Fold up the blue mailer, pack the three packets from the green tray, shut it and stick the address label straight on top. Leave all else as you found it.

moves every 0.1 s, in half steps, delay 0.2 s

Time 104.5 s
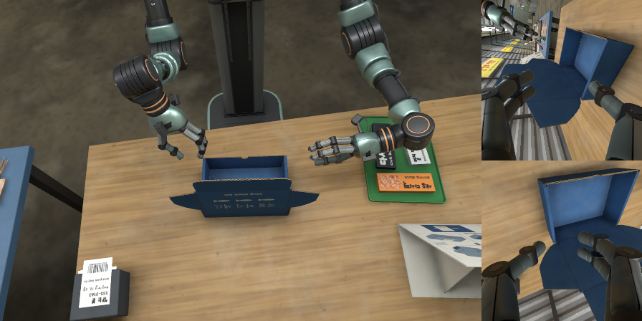C564 R457677343531591472595468501043t500469645i512530646m488529646e435672423 L539684343406531488529594516073t500546645i512455646m488455647e573663427

hold
hold
R499496502
hold
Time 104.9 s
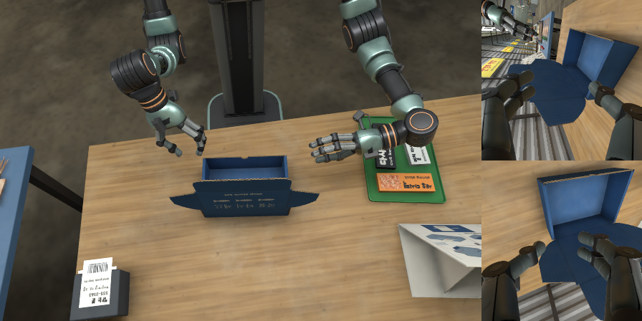C564 R457675343531591472595468501043t500469645i512530646m488529646e435670424 L539682343406531488529594516073t500546645i512455646m488455647e573660427

B499500497
B496501487
B492502471
B487504454
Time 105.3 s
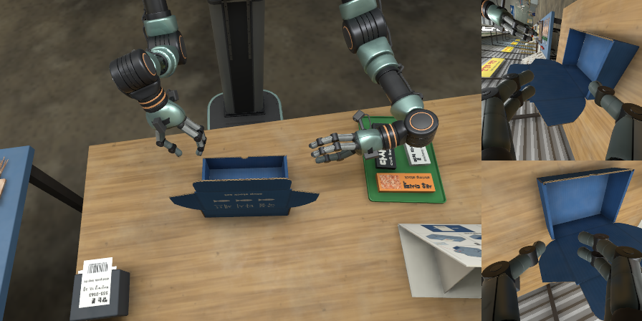C564 R456675344531591472595468501043t500469645i512530646m488529646e434670425 L538682342406531488529594515073t500546645i512455646m488455647e572660426

B483505441
B481506433
B481506430
B481506431
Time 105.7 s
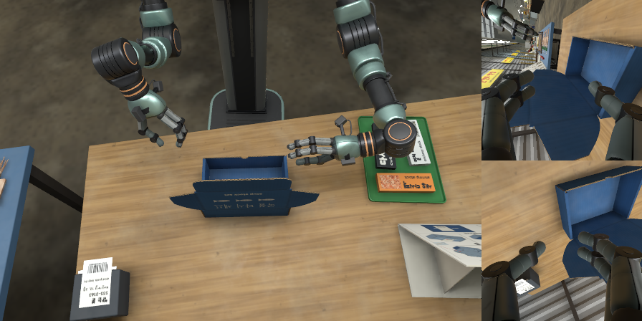C564 R438675355527591468594468488043t500469645i512530646m488529646e427670439 L519682342405531501531594511073t500546645i512455646m488455647e563660420

B484505441
B487504453
B491503467
B496501485
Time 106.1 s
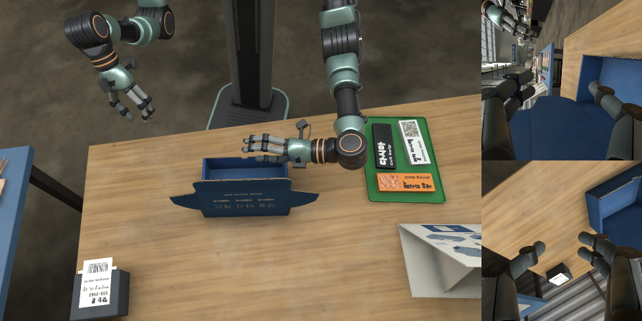C564 R416675373521591463590467471043t500469645i512530646m488529646e421670457 L494682345407531519532594505073t500546645i512455646m488455647e552660413

hold
hold
hold
hold
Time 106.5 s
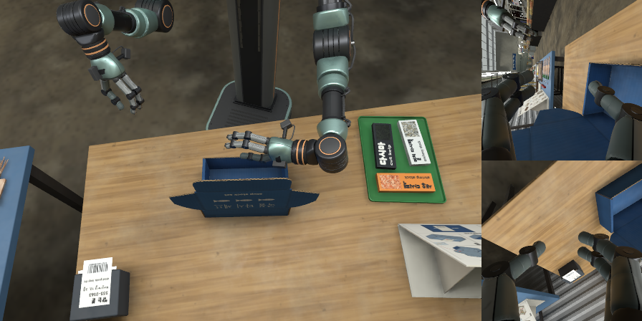C564 R412675377519591462589468467043t500469645i512530646m488529646e421670459 L488682347408531523533594504073t500546645i512455646m488455647e550660413

hold
hold
hold
hold
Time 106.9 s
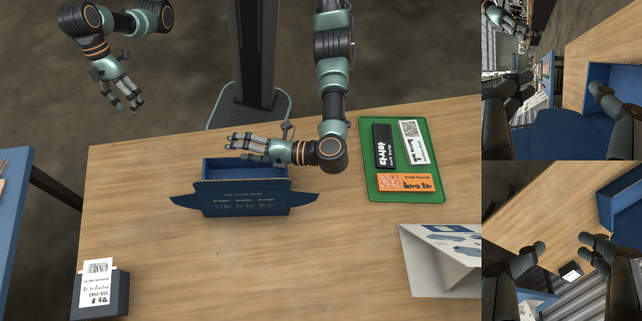C564 R412675377519591463589468467043t500469645i512530646m488529646e421670459 L488682347408531523533594504073t500546645i512455646m488455647e550660413

L527504496505496489500
L556510492510492478500
L591516486515486467500
L610520487521480461500
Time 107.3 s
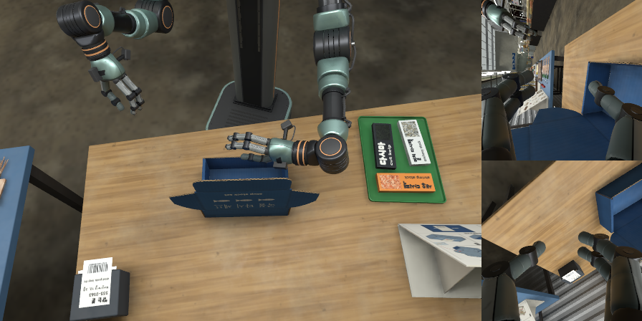C564 R412675377519591463589468467043t500469645i512530646m488529646e421670459 L492683346409535522537593507073t500546645i512455646m488455647e553659413

L625522490524472461500
L630524493523466462500
L632526497523462465500
L630526500522460467500
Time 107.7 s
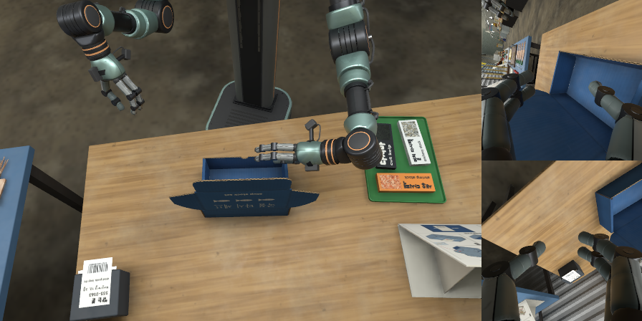C564 R412675377519591463589468467043t500469645i512530646m488529646e421670459 L515688343418555514557578528073t500546645i512455646m488455647e567657415

L629526502521456468500
L628524503521454468500
L626524502519452467500
L631526498519448465500
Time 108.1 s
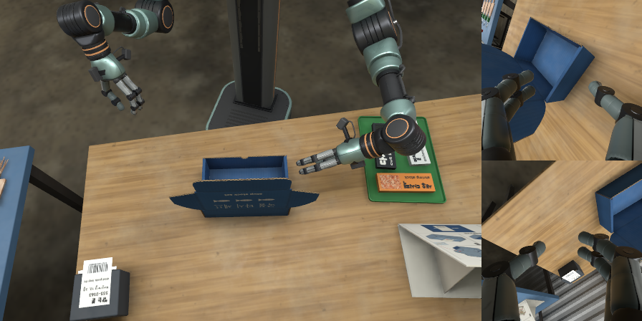C564 R412675377519591463589468467043t500469645i512530646m488529646e421670459 L543694342430572502560557556073t500546645i512455646m488455647e582653421

L629526495518448462500
L627526493518450462500
L625524492517450461500
L630522493519448457500
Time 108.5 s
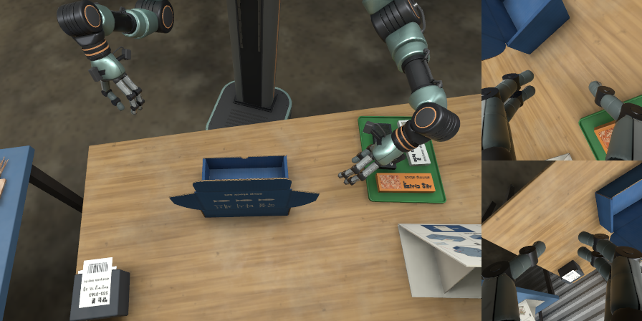C564 R412675377519591463589468467043t500469645i512530646m488529646e421670459 L570701340452587491546533582073t500546645i512455646m488455647e591648425

L622518497520450456500
L609516503521454458500
L587510507517462463500
L565506510516470470500
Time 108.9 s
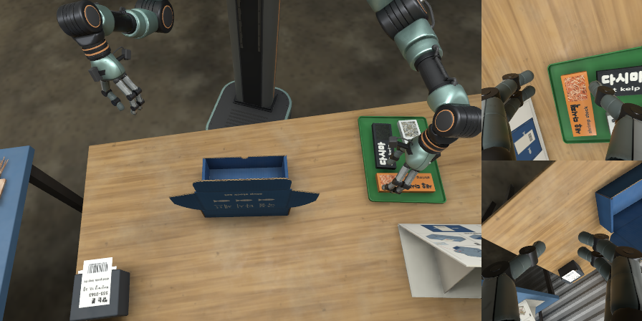C564 R412675377519591463589468467043t500469645i512530646m488529646e421670459 L597706339482598493520511597073t500546645i512455646m488455647e590644421

L533500508509484482500
hold
hold
hold
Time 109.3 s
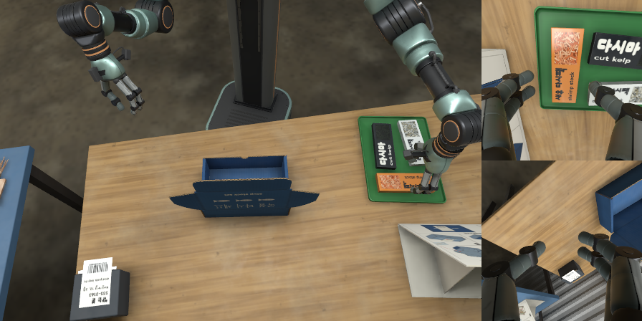C564 R412675377519591463589468467043t500469645i512530646m488529646e421670459 L609707340499600500502500600073t500546645i512455646m488455647e587643417

L498498503
L498502503
L501524503
L502548504500498500500
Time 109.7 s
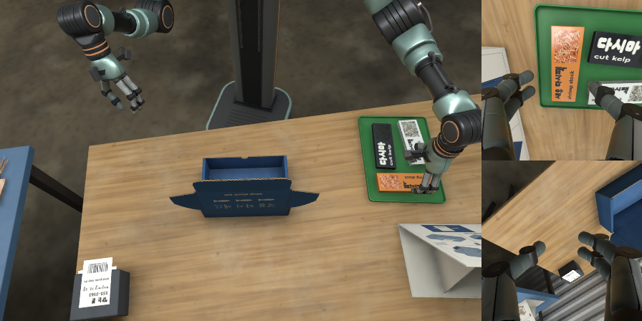C564 R412675377519591463589468467043t500469645i512530646m488529646e421670459 L609708340500600500503500600073t500546645i512455646m488455647e587643417

L504564505
L503562502
L502556504
L499544502498500499500
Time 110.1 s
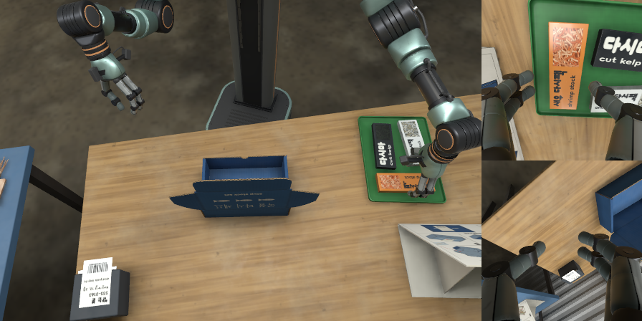C564 R412675377519591463589468467043t500469645i512530646m488529646e421670459 L610718341499600501502499600073t500546645i512455646m488455647e582644413

L498524503
hold
Lm500499500
hold
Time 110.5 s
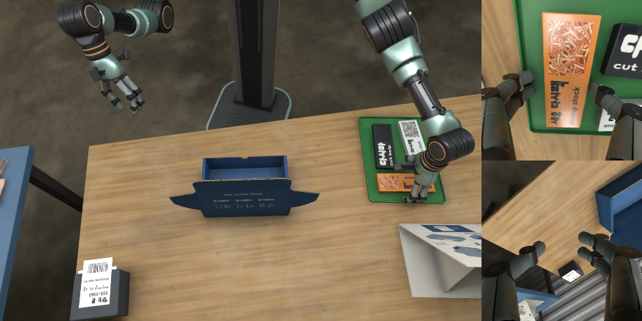C564 R412675377519591463589468467043t500469645i512530646m488529646e421670459 L610726341500600500502500600073t500546645i512456646m488456647e579642409

hold
hold
L499478502i500498500
L498462499
L498450499i500499500
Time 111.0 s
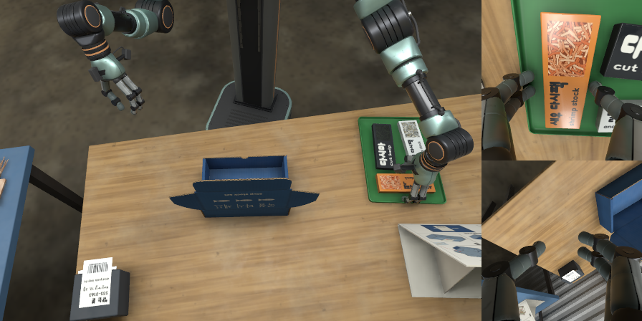C564 R412675377519591463589468467043t500469645i512530646m488529646e421670459 L610726340500600500502500600073t500546645i512456646m488456647e579643410

L497448501
L498446499
L498448499
L498452499
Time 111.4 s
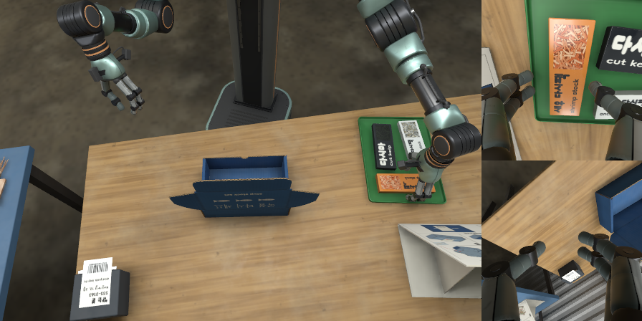C564 R412675377519591463589468467043t500469645i512530646m488529646e421670459 L610717339500600500502500600074t500546645i512454646m488455647e583643413

L498458499
L499472502
hold
hold
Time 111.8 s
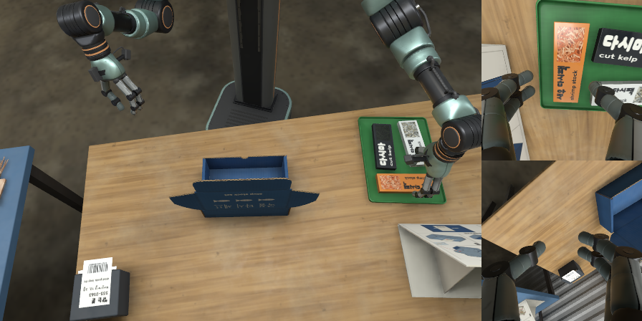C564 R412675377519591463589468467043t500469645i512530646m488529646e421670459 L610708338500600500502500600074t500546645i512454646m488455647e585642414

hold
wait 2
L496496502
hold
L496496502
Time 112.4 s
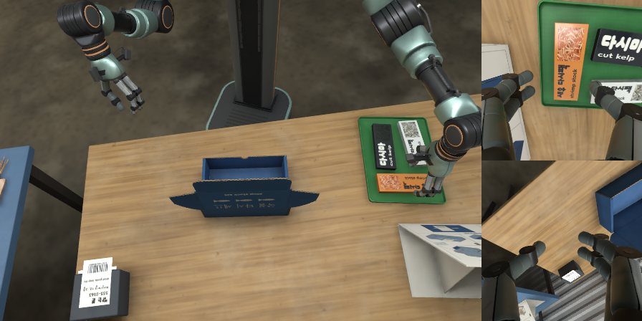C564 R412675377519591463589468467043t500469645i512530646m488529646e421670459 L610708338500600500502500600074t500546645i512454646m488455647e585642414

hold
hold
L498522506
L498548511
L498566513
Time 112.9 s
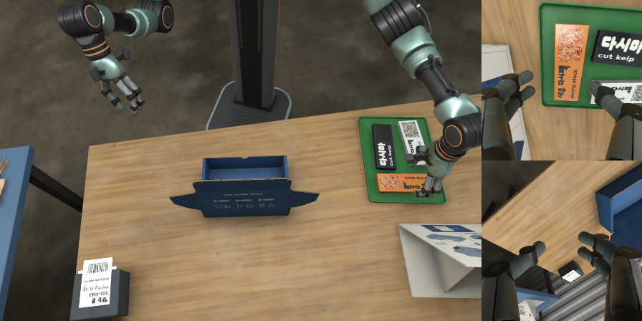C564 R412675377519591463589468467043t500469645i512530646m488529646e421670459 L610709338500600500502500600074t500546645i512454646m488455647e585642414

L499564509500502500500
L498558506
L497546505
L499524504
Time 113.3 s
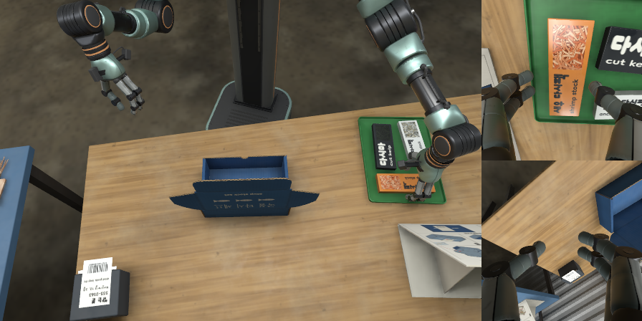C564 R412675377519591463589468467043t500469645i512530646m488529646e421670459 L610723340499600500502500600074t500546645i512454646m488455647e580642410

hold
Li500499500
L498498503
hold
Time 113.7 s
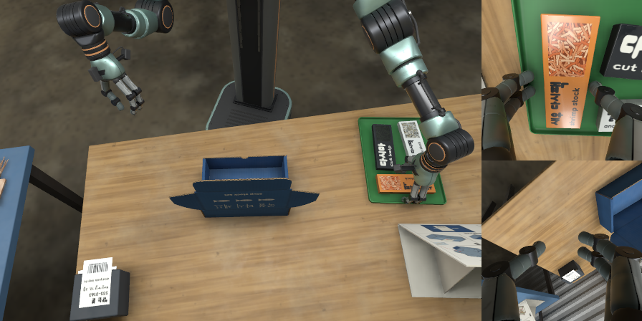C564 R412675377519591463589468467043t500469645i512530646m488529646e421670459 L610726340500600500503500600073t500546645i512456646m488456646e577640407

hold
hold
L497496501t500493500i500507500m500507500
Lt500488500i500512500m500512500
L497496501t500488500i500512500m500512500
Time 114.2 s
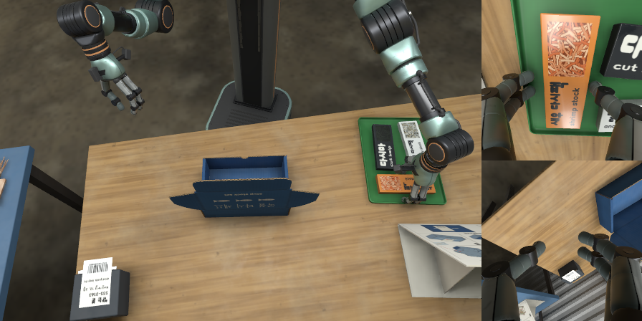C564 R412675377519591463589468467043t500469645i512530646m488529646e421670459 L610726340500600500502500600070t500545645i512457646m488457647e577639406

L497496501t500499500i500501500m500501500
Lt500496500i500503500m500503500
Lt500491498i500506499m500506499
Lt500488498i500509499m500509499
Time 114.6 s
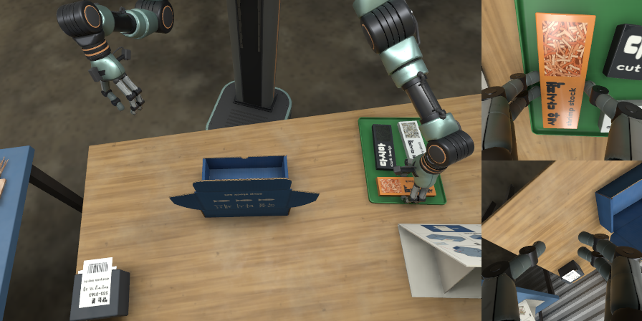C564 R412675377519591463589468467043t500469645i512530646m488529646e421670459 L610726339500600500503500600056t500538646i512464646m488464647e575636403

hold
Lt500489498i500510498m500510498
hold
L499494504i500510499
L499482504t500488498i500509499m500509499e511524524
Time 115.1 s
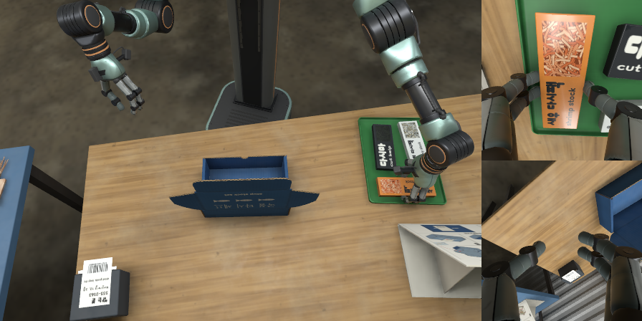C564 R412675377519591463589468467043t500469645i512530646m488529646e421670459 L610726339500600500502500600053t500536645i512466646m488466646e576636404

L495468504e524544540
L494460506e525538541
L494458506e519516525
L462452499501508498500
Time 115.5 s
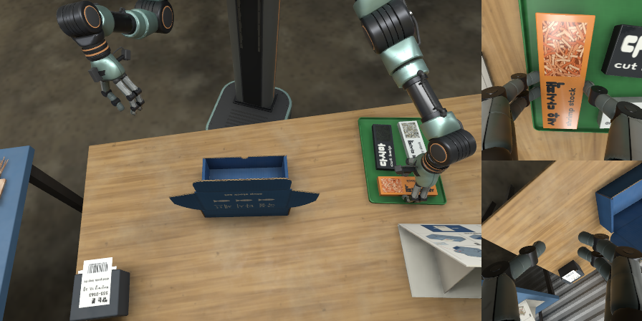C564 R412675377519591463589468467043t500469645i512530646m488529646e421670459 L610723339500600500503500600052t500536645i512466646m488466647e579642410

L416444492506520499500
L377446490508524496500
L360456490508518488500
L354464496504510483500
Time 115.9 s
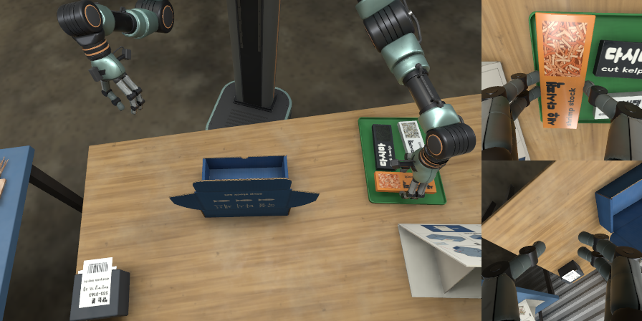C564 R412675377519591463589468467043t500469645i512530646m488529646e421670459 L599713337501600502511497599052t500536645i512466646m488466647e579648414

L354464499499502480500
L355462504496492481500
L357458508492486483500
L356454507487480487500
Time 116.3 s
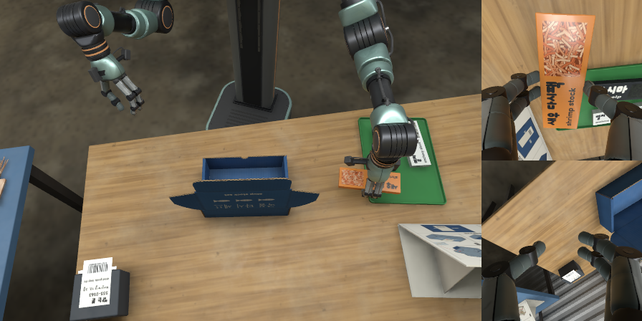C564 R412675377519591463589468467043t500469645i512530646m488529646e421670459 L570706336514599504516494599052t500536645i512466646m488466647e563657414

L360456508482478491500
L355460504482478498500
L355466504485478504500
L355478504491484511500
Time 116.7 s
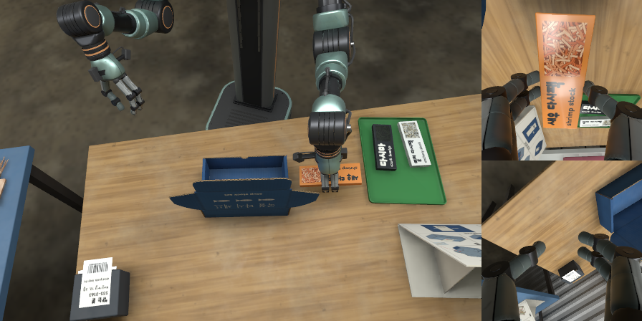C564 R412675377519591463589468467043t500469645i512530646m488529646e421670459 L541698337522597496502503600052t500536645i512466646m488466647e542662414

L356494507500490514500
L362512504507498519500
L371524498507506522500
L393530498507510522500
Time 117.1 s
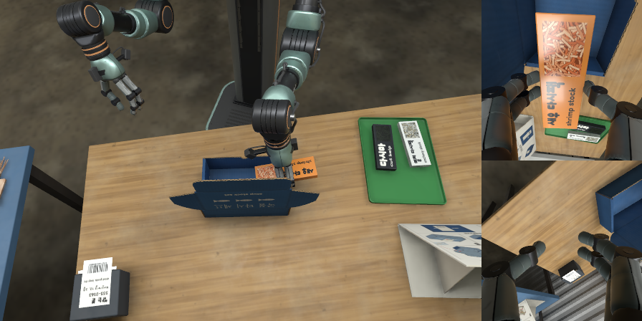C564 R412675377519591463589468467043t500469645i512530646m488529646e421670459 L511695338515599495491507599052t500536645i512466646m488466647e523659413

L422528498507512519500
L456518502506508513500
hold
L499500502
